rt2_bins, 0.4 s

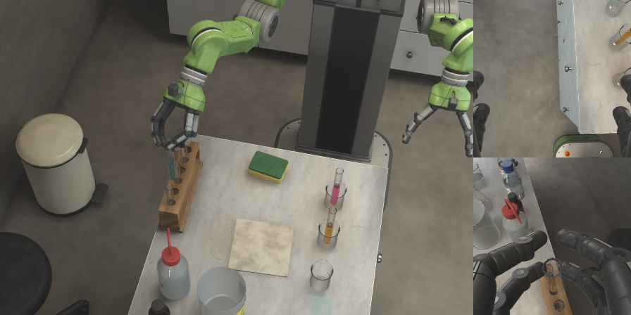R 717 -371 302, 75 -21 -62, -27 -96 0, 8, tips 18 -12 147, 18 12 147, -18 14 147, -18 -14 147. L 550 244 266, 52 -3 -85, -5 -100 0, 126, tips 18 74 147, 18 -74 147, -18 -74 147, -18 74 147. Camera 1717 15 1673, -58 -13 -80, -22 98 0

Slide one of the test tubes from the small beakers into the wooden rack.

0 128 128 89 128 128 128 239 128 128 128 128 128 128 128 127 127 128 129 127 128 128 128 128 128 128 0 128 128 128 128 128 128 128 128 128 128 128 128
